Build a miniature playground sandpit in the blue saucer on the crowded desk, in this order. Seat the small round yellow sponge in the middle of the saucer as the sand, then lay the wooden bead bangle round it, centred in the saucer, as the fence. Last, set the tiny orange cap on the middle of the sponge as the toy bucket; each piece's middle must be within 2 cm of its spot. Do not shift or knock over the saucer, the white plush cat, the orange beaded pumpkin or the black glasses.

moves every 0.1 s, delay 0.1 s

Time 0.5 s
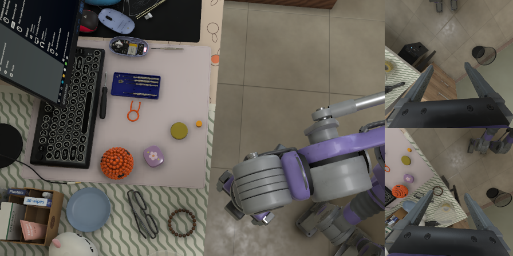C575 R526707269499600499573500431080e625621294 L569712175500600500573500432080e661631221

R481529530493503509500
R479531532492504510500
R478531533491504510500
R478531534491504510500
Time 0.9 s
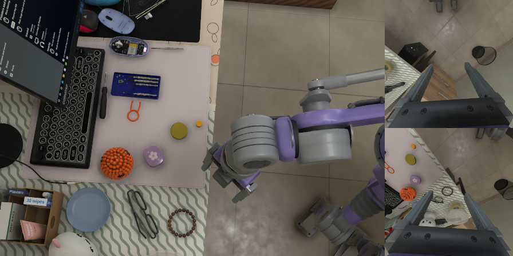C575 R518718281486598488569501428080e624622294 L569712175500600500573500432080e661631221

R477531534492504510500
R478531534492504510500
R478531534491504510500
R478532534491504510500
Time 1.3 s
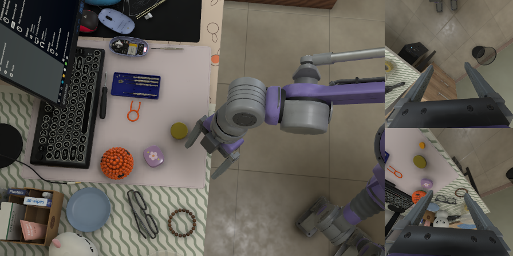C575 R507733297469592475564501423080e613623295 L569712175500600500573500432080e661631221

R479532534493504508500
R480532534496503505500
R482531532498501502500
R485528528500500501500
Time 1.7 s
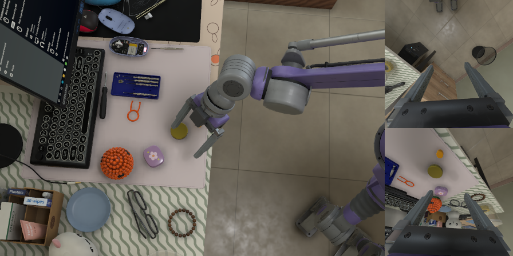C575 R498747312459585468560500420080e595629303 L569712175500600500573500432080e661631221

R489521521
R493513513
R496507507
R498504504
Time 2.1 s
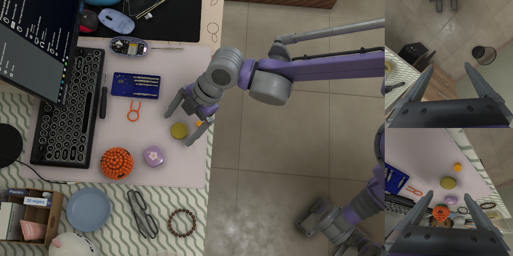C575 R494755320458585468561500420080e584636309 L569712175500600500573500432080e661631221

hold
hold
R500501500500500500482
R500506500
R500512500500500500481
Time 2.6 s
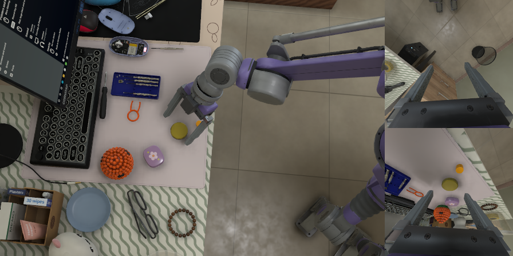C575 R494756320458585468561500420080e583636310 L569712175500600500573500432080e661631221

R500515500
R500514500
R500510500
R500505500
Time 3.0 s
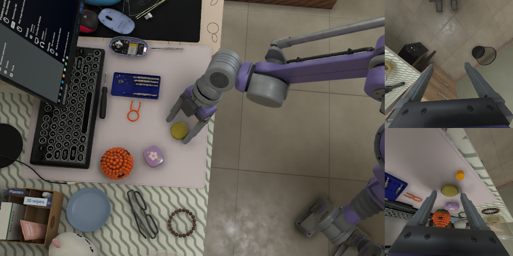C575 R494761320458585468561500420061e579639311 L569712175500600500573500432080e661631221

R500502500
R500501500
hold
hold
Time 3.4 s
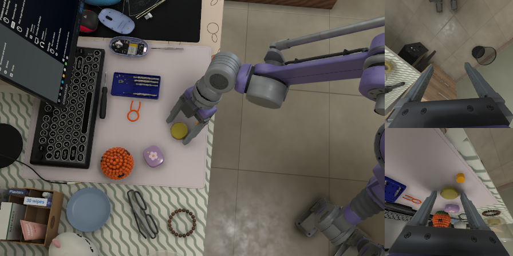C575 R494763320458585468561500420061e578640311 L569712175500600500573500432080e661631221

R500500500500500500478
hold
R499500499
hold
R499499499
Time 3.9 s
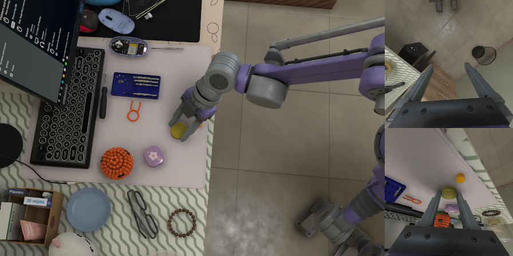C575 R493763320458585468561500420039e578640311 L569712175500600500573500432080e661631221

R499498500
R500492500
R499486498
R495478489
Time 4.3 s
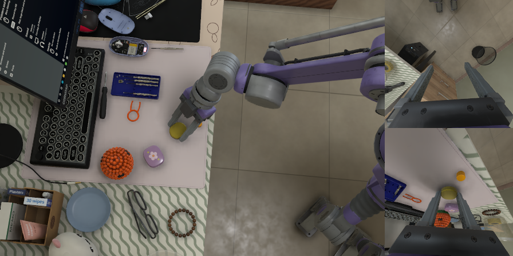C575 R493763320458585468561500420039e579640311 L569712175500600500573500432080e661631221

R489472478
R484470469
R481472463
R478477460
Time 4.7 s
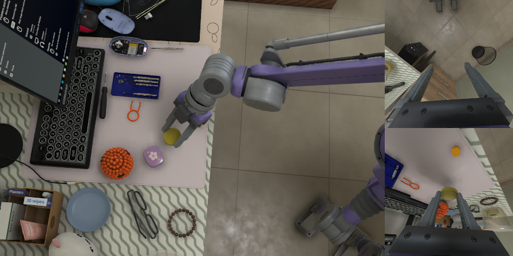C575 R489751312458585469561500420039e585635305 L569712175500600500573500432080e661631221

R475483459
R471490459
R467496460
R463499464
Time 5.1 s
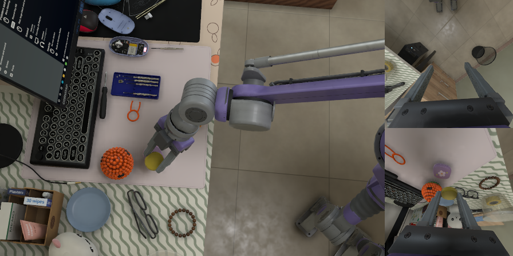C575 R478743294459585469561500420039e586634299 L569712175500600500573500432080e661631221

R459501468
R456503473
R456507476
R457515479
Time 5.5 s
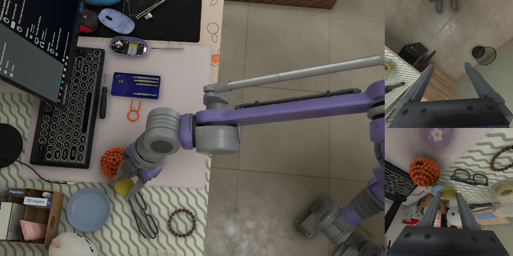C575 R461743280459585469561500420039e576642296 L569712175500600500573500432080e661631221

R459522481
R466525484
R473524489
R482518493
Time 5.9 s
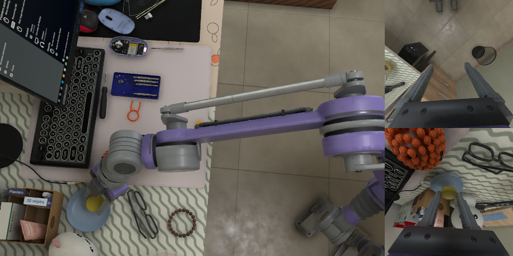C575 R446750272459585468561500420039e563656293 L569712175500600500573500432080e661631221

R490512496
R495506498
R497503499
hold
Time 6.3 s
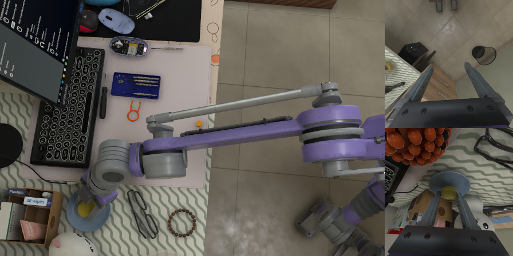C575 R439758270458585468561500420039e559663293 L569712175500600500573500432080e661631221

hold
hold
R500503500
R500508500
R500510500
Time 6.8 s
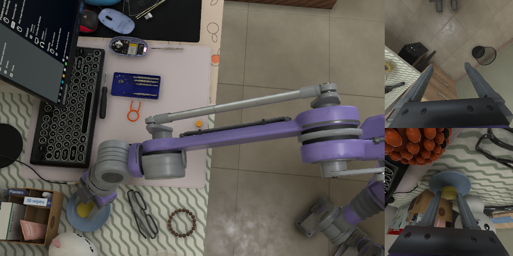C575 R438758269458585468561500420039e558664293 L569712175500600500573500432080e661631221

R500509500
R501506500
R501504500
hold
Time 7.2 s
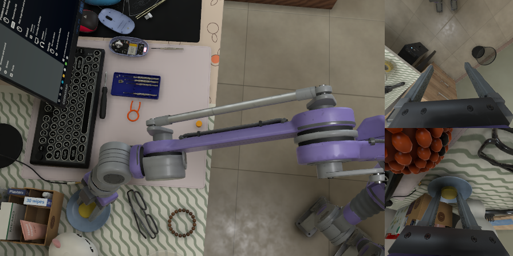C575 R438762269458585468561500420039e557666293 L569712175500600500573500432080e661631221

hold
hold
R500500500500500500511
hold
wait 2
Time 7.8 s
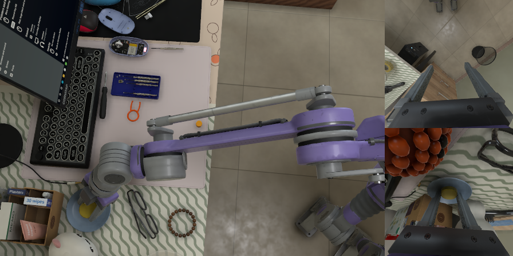C575 R438762269458585468561500420042e557666293 L569712175500600500573500432080e661631221

hold
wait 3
R500493500
R502486500
R513479502
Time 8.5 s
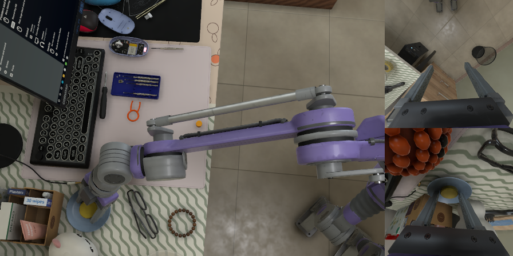C575 R438761269458585468561500420050e558665293 L569712175500600500573500432080e661631221

R526476503500500500503
R538477503
R545481502500500500510
R549488501
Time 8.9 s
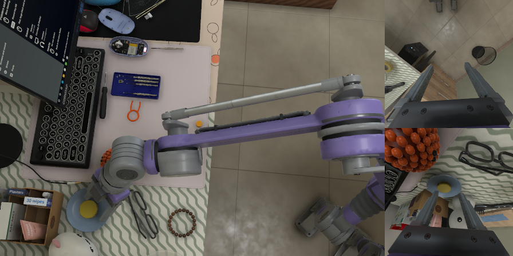C575 R448752270458585469561500420053e566653293 L569712175500600500573500432080e661631221

R551495499500500499511
R551499495
R550501491500500499506
R548506487
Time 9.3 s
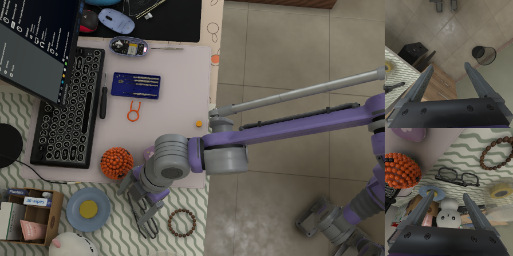C575 R470749270458585469560500420074e580640292 L569712175500600500573500432080e661631221

R546511485
R539513487
R532513489
R522511492
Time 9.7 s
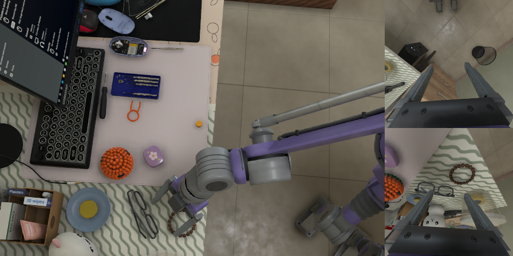C575 R488752265458585469560500420080e589634289 L569712175500600500573500432080e661631221

R513507495
R506504497
R503502498
hold
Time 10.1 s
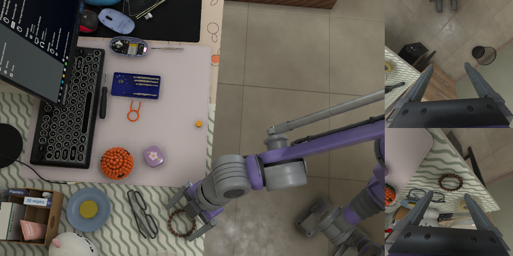C575 R496756262458585469560500420080e590633288 L569712175500600500573500432080e661631221

hold
R500501500
hold
R500501500
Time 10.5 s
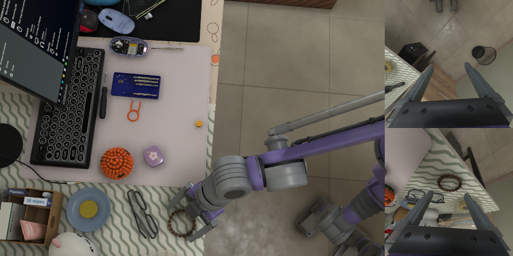C575 R497756262459585469560500420080e590633288 L569712175500600500573500432080e661631221

R500506500
R500512500
R500515500
R500515500
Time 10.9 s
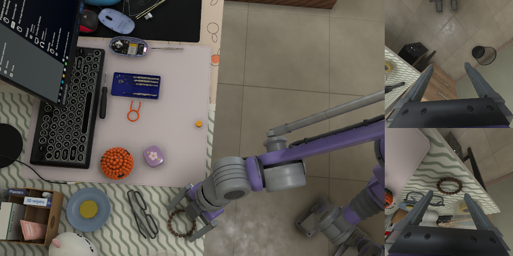C575 R497760262459585469560500420080e588635288 L569712175500600500573500432080e661631221

R500510500
R500506501
hold
hold
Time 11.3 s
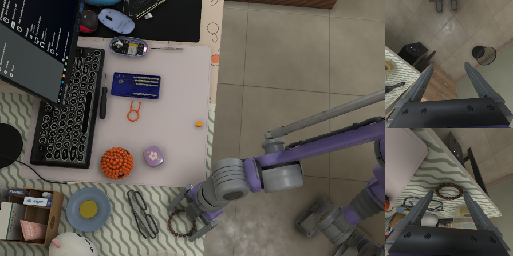C575 R497764262459585469560500420080e584637287 L569712175500600500573500432080e661631221

hold
R500500500500500500487
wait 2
R500500500500500500494
R500496500
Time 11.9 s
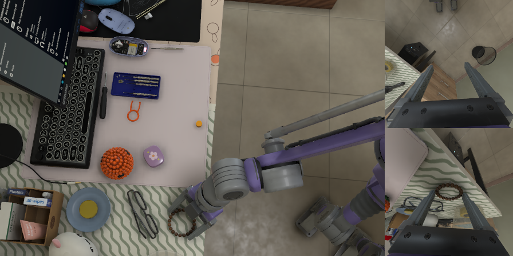C575 R497764262459585469560500420070e584637287 L569712175500600500573500432080e661631221

R500489500
R497477501
R491465503
R479463507
